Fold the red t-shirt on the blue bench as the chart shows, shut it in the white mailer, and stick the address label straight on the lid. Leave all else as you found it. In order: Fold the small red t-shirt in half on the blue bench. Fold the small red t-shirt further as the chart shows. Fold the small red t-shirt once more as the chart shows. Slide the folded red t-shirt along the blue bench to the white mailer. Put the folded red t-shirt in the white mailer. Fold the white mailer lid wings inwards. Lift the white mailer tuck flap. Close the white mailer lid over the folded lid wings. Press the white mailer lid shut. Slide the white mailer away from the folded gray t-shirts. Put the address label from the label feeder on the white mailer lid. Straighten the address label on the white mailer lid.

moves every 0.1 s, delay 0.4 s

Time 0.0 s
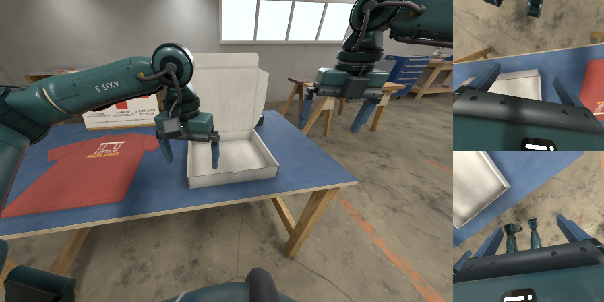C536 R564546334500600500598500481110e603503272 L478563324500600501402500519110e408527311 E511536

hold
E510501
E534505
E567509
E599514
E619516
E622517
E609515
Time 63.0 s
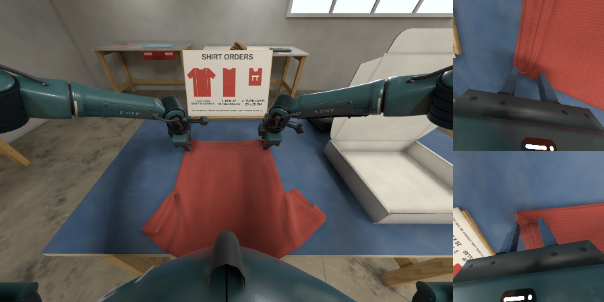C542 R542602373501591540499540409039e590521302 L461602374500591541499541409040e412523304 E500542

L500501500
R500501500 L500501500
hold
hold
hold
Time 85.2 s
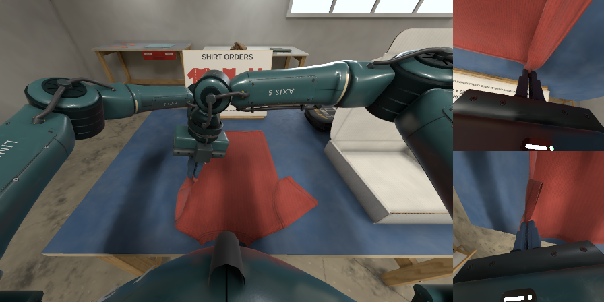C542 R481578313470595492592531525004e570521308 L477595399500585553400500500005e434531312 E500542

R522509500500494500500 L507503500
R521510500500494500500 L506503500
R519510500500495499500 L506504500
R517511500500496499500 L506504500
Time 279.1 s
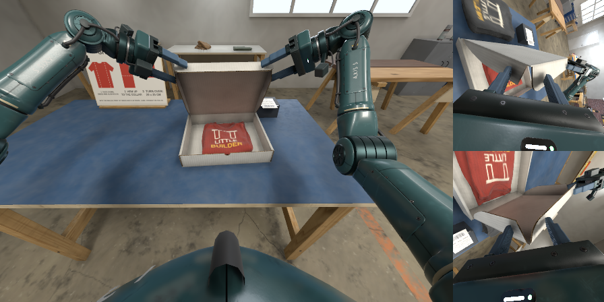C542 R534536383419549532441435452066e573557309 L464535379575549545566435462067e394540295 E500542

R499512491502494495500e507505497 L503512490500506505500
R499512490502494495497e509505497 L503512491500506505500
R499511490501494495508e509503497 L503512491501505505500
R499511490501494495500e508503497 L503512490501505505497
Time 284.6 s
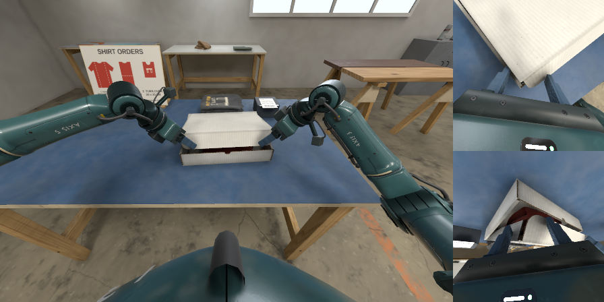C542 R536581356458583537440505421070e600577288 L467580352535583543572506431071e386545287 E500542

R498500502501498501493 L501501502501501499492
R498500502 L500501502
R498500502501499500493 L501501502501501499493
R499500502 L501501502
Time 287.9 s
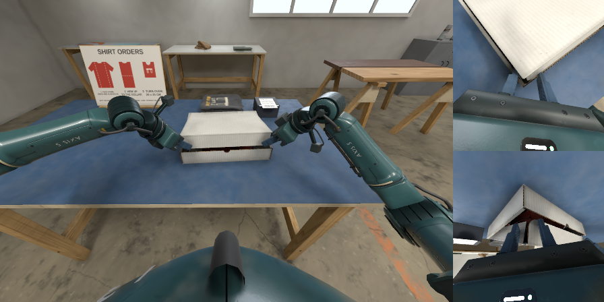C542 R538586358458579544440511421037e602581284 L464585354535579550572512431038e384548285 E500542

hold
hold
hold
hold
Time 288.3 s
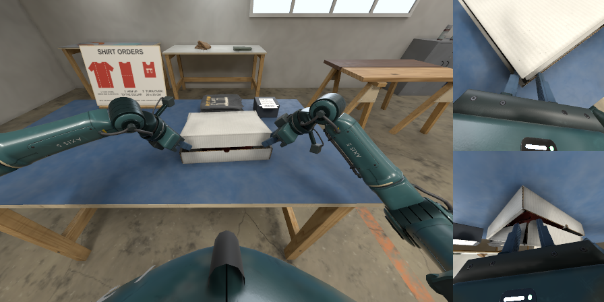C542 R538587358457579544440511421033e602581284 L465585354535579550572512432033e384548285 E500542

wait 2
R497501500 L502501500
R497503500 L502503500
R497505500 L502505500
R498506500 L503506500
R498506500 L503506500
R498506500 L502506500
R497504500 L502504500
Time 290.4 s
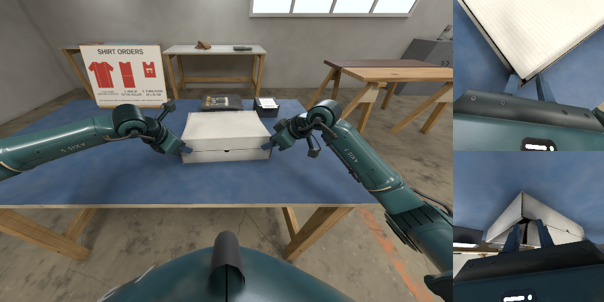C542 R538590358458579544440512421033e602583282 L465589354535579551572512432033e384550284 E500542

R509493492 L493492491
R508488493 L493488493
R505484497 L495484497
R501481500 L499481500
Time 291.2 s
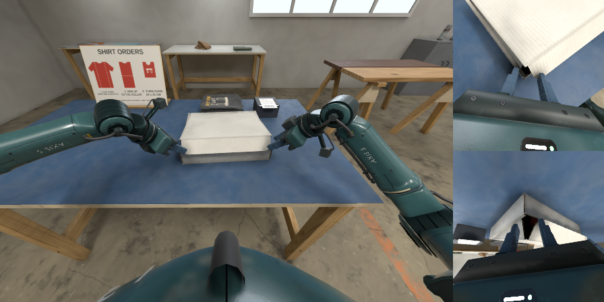C542 R542584353457579544440512421040e607581280 L461583349535579551572512432040e380548280 E500542

R496493504 L503494504
R495498504 L504498506
R493500506 L506499508
R491499508 L508499509
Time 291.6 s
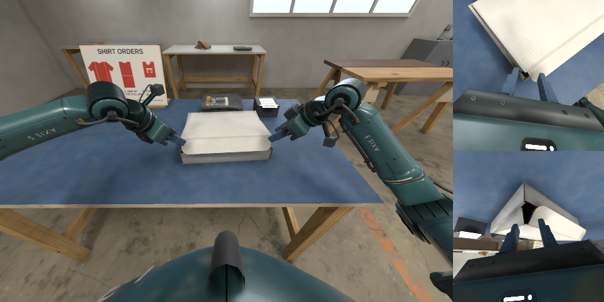C542 R541577354457579544440512421040e605577284 L462575350535579551572512432040e381544281 E500542

R489500510 L509500511
R487500511 L510500514
R485500512 L511500515
R484500513 L512500516
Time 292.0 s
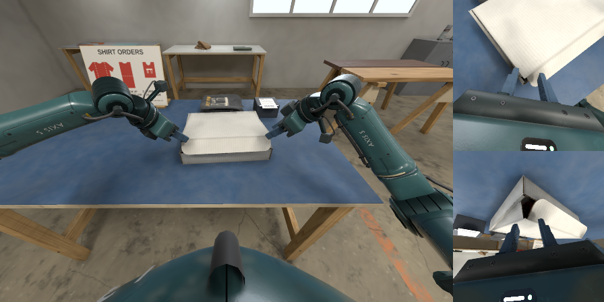C542 R539576356457579544440512421040e603576287 L464574352535579550572512432040e383543284 E500542

R485499513 L512500516
R486499512 L511500515
R488499510 L509500513
R491500508 L507499510
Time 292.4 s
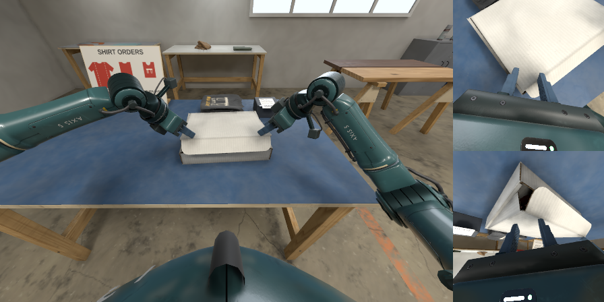C542 R533576361457579544440511421040e598575291 L468574358535579550572512432040e388544289 E500542

R495500504 L504499505
hold
R500500500 L500500500
hold
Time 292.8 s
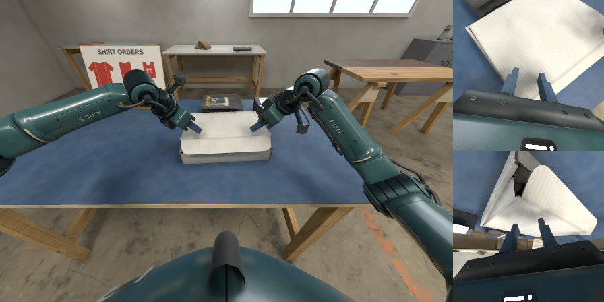C542 R527575366457579544440512421040e593574295 L473574364535579550572512432040e393544294 E500542

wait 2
R500500499
R500500497 B502500500
R500500495e500504499 B505500500
R500500494e500505498 B507500500
R500500491 B509500500
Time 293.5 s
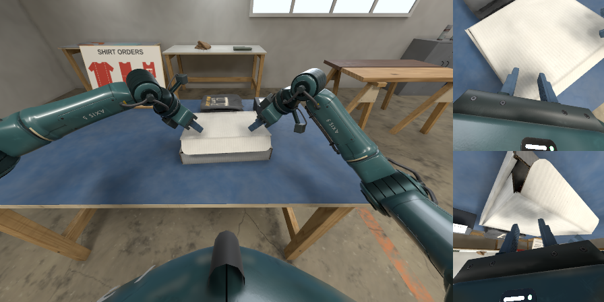C542 R526575367457579544440512421040e591573296 L473574365535579551572512432040e394544295 E500542

R500500489 B511500500
R500501487 B513500500
R500501487 B514500500
R500500485 B515500500
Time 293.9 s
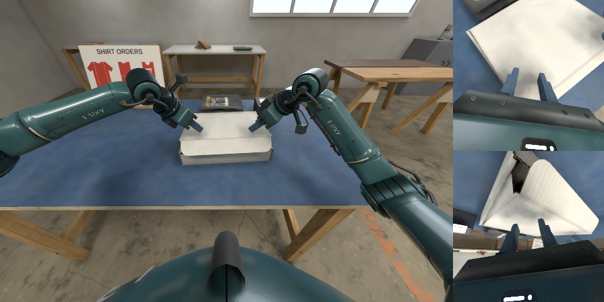C542 R526575364457579544440512421040e592574295 L473574365535579551572512432040e394544295 E500542

R500500484 B516500500
R500500485 B516500500
R500500486 B515500500
R500500486 B514501500
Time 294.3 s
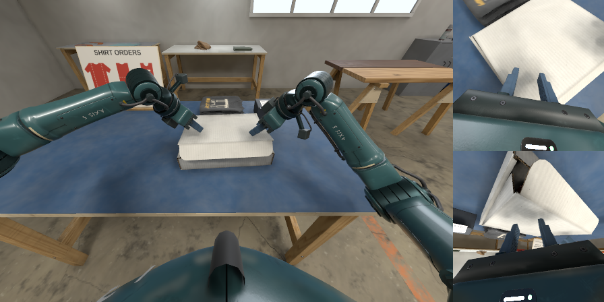C542 R526575359457579544440512421040e594576293 L473574365535579551572512432040e394544295 E500542

R501500486 B514501500
R500500488 B513500499
R500500490 B511500499
R500500492 B508500500
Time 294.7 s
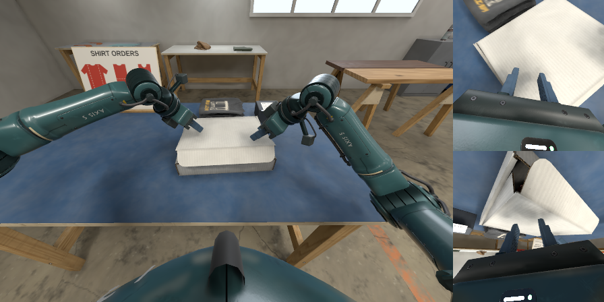C542 R526575352457579544440512421040e596577291 L473574365535579551572512432040e394544295 E500542

R500500494 B506500501
R500500496 B504500500
hold
hold
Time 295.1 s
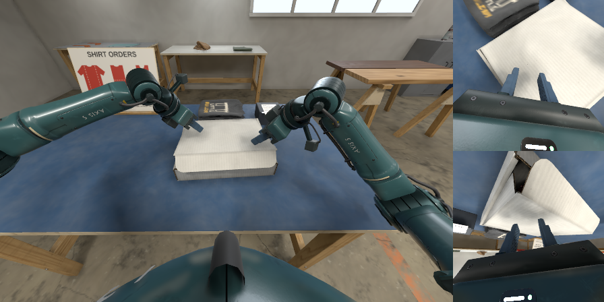C542 R526575347457579544440512421040e598578289 L473574365535579550572512432040e394544295 E500542

hold
Re506494500
Re515482500
Re520474499
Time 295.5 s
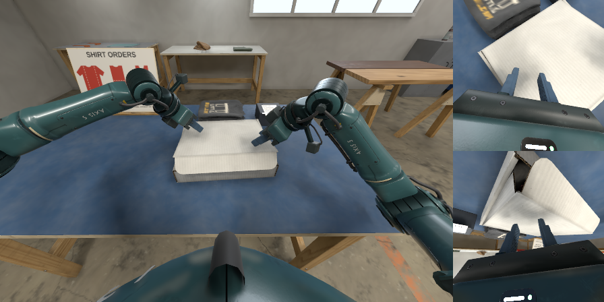C542 R526575346457579544440512421040e598578289 L473574365535579551572512432040e394544295 E500542

R500499500e520471499
Re518471499
Re517471498
Re514471498
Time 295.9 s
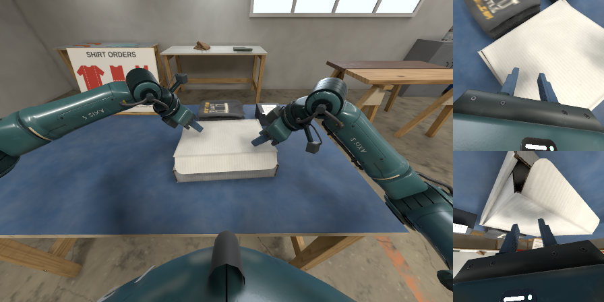C542 R526575346458579544440512421040e601574289 L473574365535579551572512432040e394544295 E500542

Re513472497
hold
Re503492499
hold
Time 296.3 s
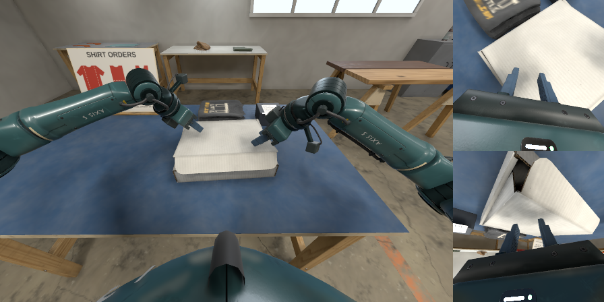C542 R526575346458579544440512421040e609562288 L473574365535579551572512432040e394544295 E500542

hold
hold
R499498498501498499500 L502500504500498500500
R497495495501497497503 L505500508500495499500
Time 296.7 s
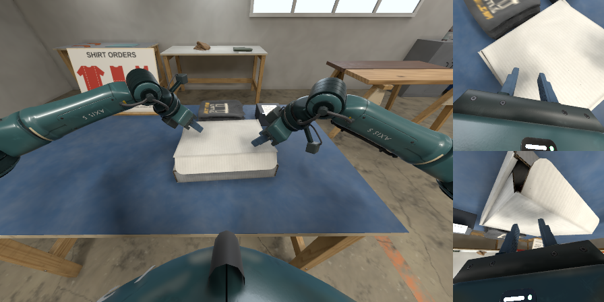C542 R526575346457579544440512421040e612554288 L473574365535579551572512432040e394544295 E500542

R494493493501495496500 L507500512499492499500
R492492491501493495506 L509501514499490499503
R491492490502492494500 L510501517499488499500
R491493489502492494503 L511501519499487498500
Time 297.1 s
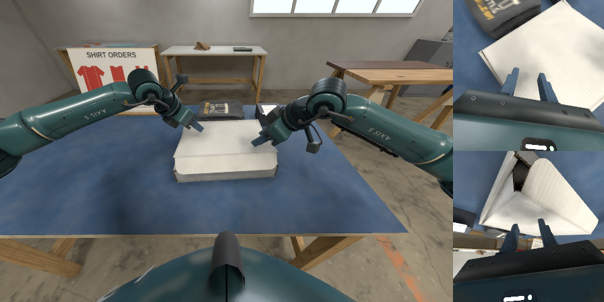C542 R526574346458579544441513420040e613554288 L474574366534579551574512433040e395544296 E500542

R491495489502491494500 L512501520499487498500
R490496490502491493500 L513502520499487499500
R490497490503491493500 L513502520500487499500
R489498490503491494505 L512503520500487498503
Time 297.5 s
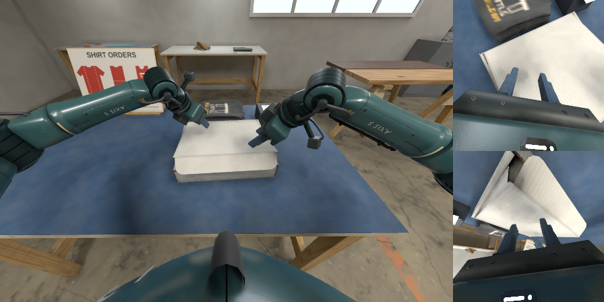C542 R523571342460581542451519415049e610551291 L478574373527579555583509446043e402544301 E500542

R489499491502491494500 L512503520499487498500
R489500492502491493503 L513503520499487498504
R489501492502491493500 L515503520499487499500
R487502491502491493503 L516505521499488499500
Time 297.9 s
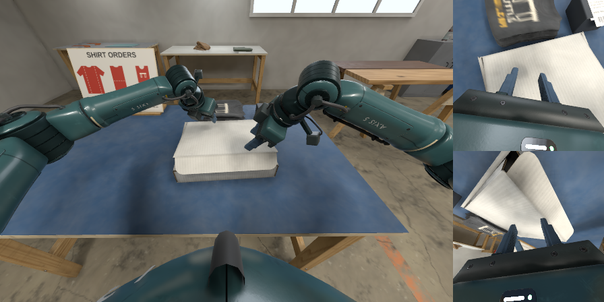C542 R518570337462584539465527410053e607549294 L483575382518579558593507463043e412543306 E500542

R486506491502490493500 L517507522500488499500
R485509492503490493503 L517509522500488498500
R487511493503490493500 L516510521499488498500
R489513494502491493500 L513512519499489499503
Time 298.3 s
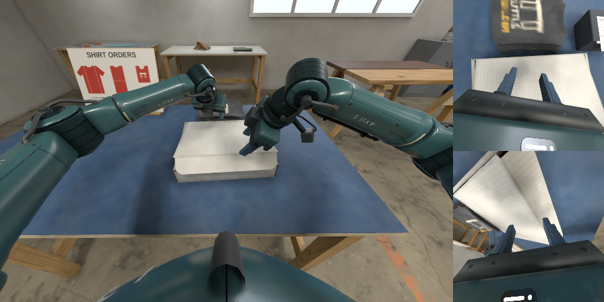C542 R513569334466586537480532407060e602547298 L489577391508580559598504481047e426543311 E500542

R493514497502493494500 L509513515500491499500
R497515500502495496500 L504513510501494499500
R499514502501497498500 L500511506
R500513504 L500510504500499500500
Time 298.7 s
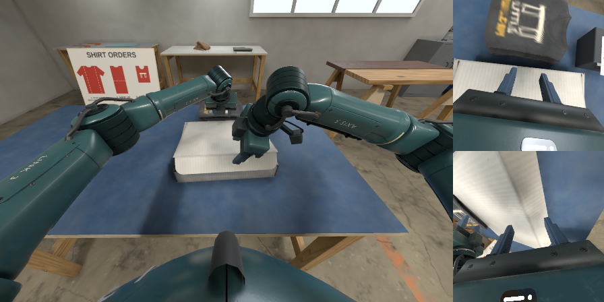C542 R508574330470588536498537407063e596546302 L496581400500581558600501499047e444543313 E500542

R500508503 L500506502
hold
hold
L500500500
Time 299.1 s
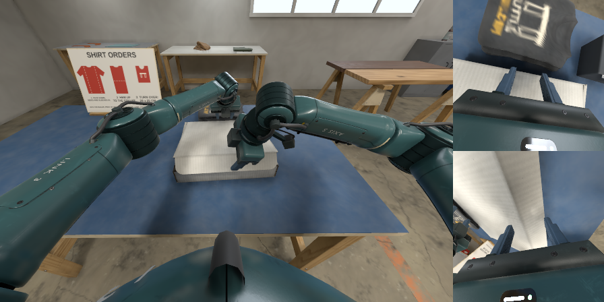C542 R506580330472589536506539408063e594548303 L497586404496581559600500507050e454544312 E500542

L500502501
L500504501
L500505501
L500505501
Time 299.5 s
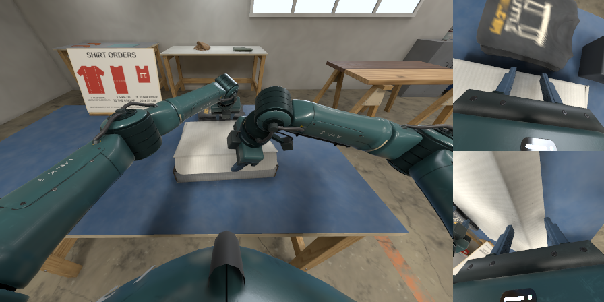C542 R506581331472589536506539408063e594549302 L498587404496581558600500507050e456545312 E500542

L500505502
L500505502
L500500500
hold
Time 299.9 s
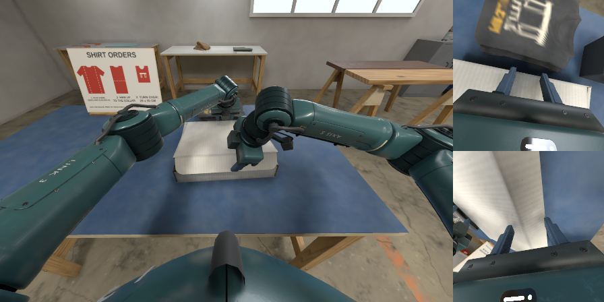C542 R506581331472589536506539408063e594549302 L498589405496581558600500507050e456545312 E500542

hold
hold
hold
hold
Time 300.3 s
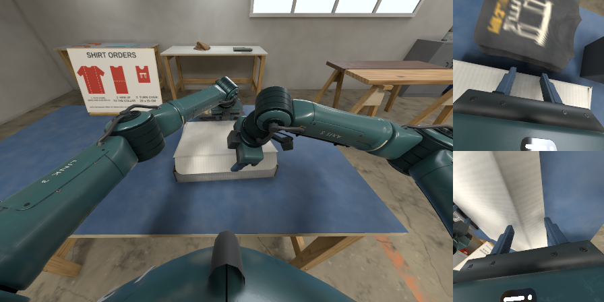C542 R506581331472589536506539408063e594549302 L498589405496581559600500507050e457545311 E500542

hold
L500502500
L500504500
L500507499
L500508499
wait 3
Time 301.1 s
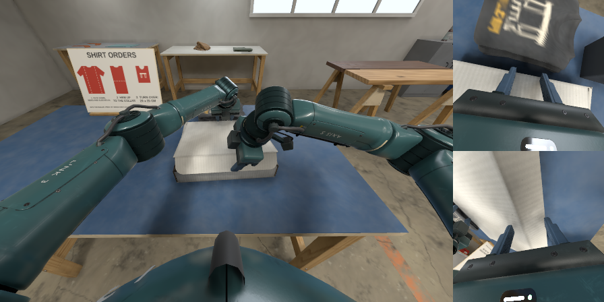C542 R506581331472589536506539408063e594549303 L498589405496581559600500507050e457546312 E500542

hold
R500500503
R500500505499500500500
R499500506
R499500506
R500501506499500500500
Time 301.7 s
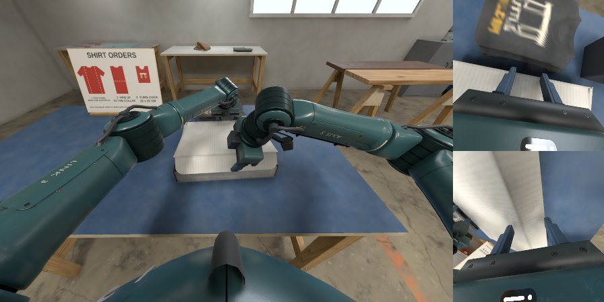C542 R506581331472589536506539408063e594549303 L497589405496580560600501507050e457546312 E500542

R500501506
R500500507
R499500507499500500500
R499500507
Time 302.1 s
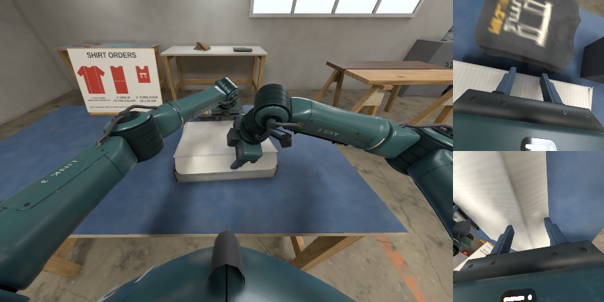C542 R506581333472589535506538408063e594549303 L497589405496580560600501507050e457546312 E500542

R500500508
R500500508500500500500
R500500508 L501508499
R500500509
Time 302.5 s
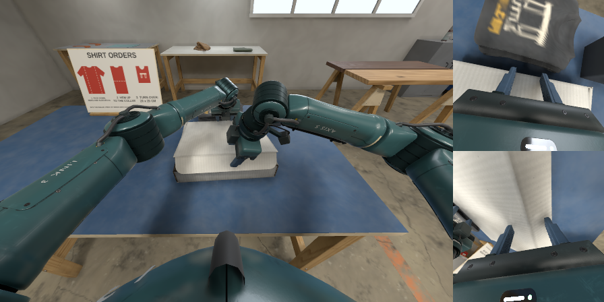C542 R506581336472590533506536407064e593549303 L497589405496580560600501507050e457546312 E500542

R500500509500500500500
R500501509
R500501509
R500500509
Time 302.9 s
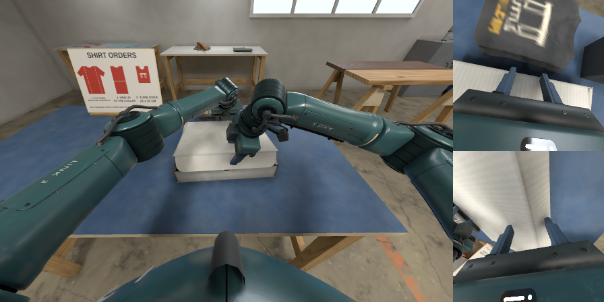C542 R506581338472590532506535407064e592549304 L498589405496580560600501507050e457546312 E500542

R500500508
hold
hold
hold
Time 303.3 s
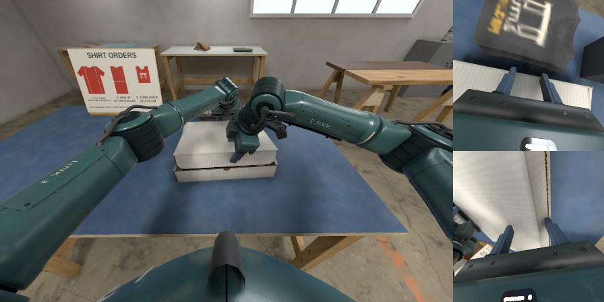C542 R506581340472591531507534406065e591549304 L498589405496580560600501507050e457546312 E500542

R500500506
R500500508
R499502508
R499504506
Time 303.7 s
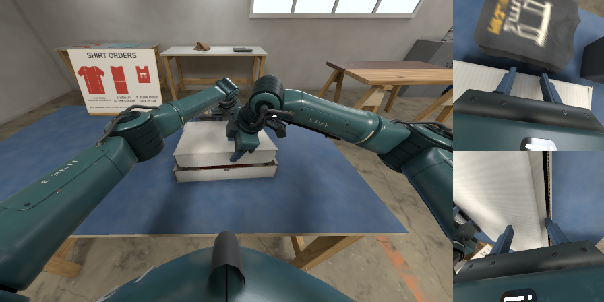C542 R506581341472591531507534406065e591549304 L498589405496580560600501507050e457546312 E500542

R500507505
R500507505
R501507505
R501507505
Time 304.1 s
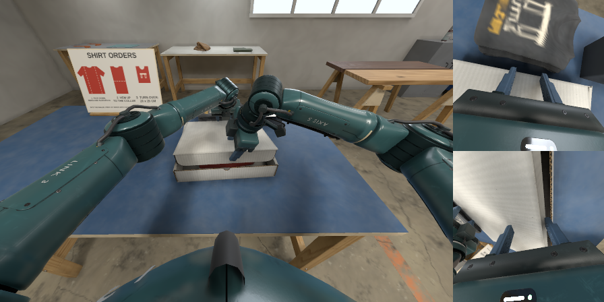C542 R505581342472591531507534406065e591549305 L498589405496580560600501507050e457546312 E500542

R501508504
R501507504 L500509499
R500506504
R500504504
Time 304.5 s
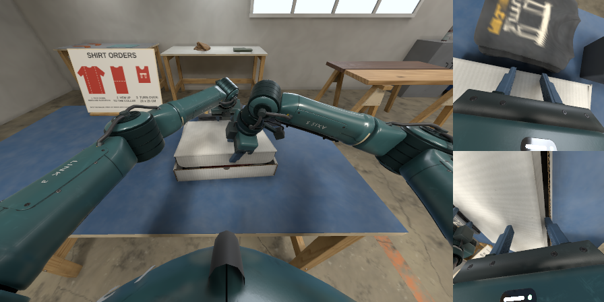C542 R505584342472591531507534406064e591550304 L498589405496580560600501506050e457546312 E500542

hold
hold
R500501504501500500503
R501501503
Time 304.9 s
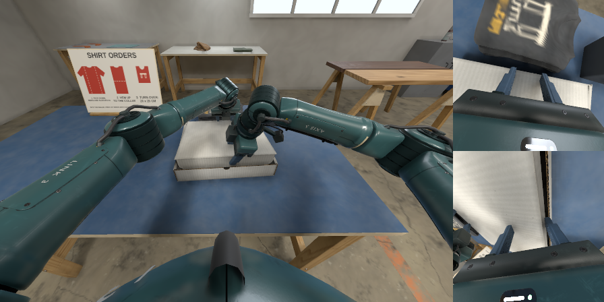C542 R505586342472591531507534406064e591551304 L498589405496580560600501507050e457546312 E500542

R501501501500501500504
R501501500499501500500
R500501498499500500506
R500501496498500500500
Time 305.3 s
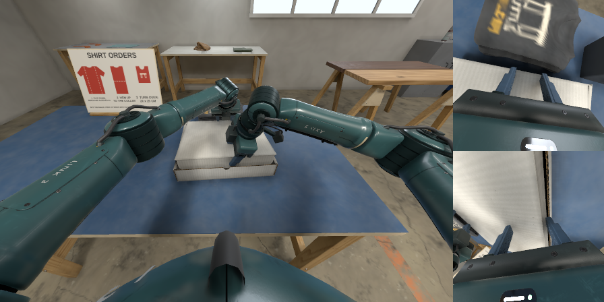C542 R505586342472591531507534406069e591551304 L498589405496580560600501507050e457546312 E500542

R500502496498500500503
R500503497497500500500
R501505498496500500500
R500506499496500500500
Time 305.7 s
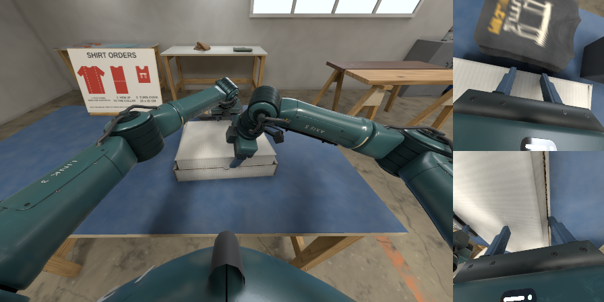C542 R505586341472591530506533406079e591551304 L498589405496580560600501507050e457546312 E500542

R500507499496500499500
R500508499496500499500
R500508500497500500500
R500508500497500500500
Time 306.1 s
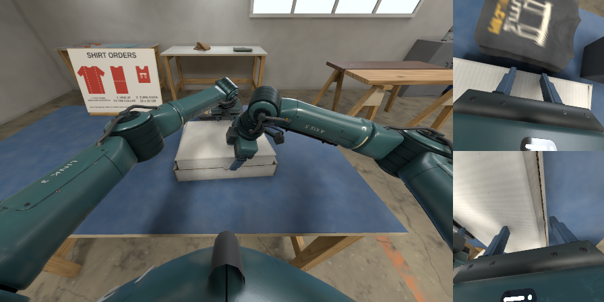C542 R506587340472592526506528404083e591552304 L498589405496580560600501507050e457546312 E500542

R500507500
R500506500498500500500
R500505501
R500504501 L500508500
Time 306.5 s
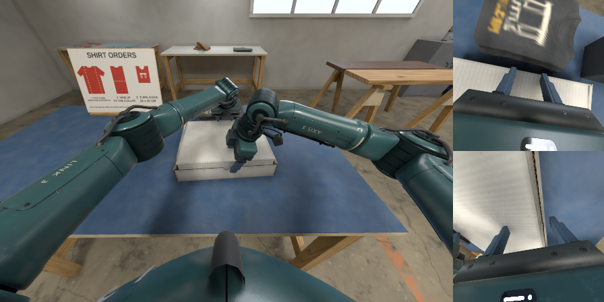C542 R506590339472594522506524403083e590553304 L498589405496580559600501507050e457546312 E500542

hold
hold
hold
R500503501
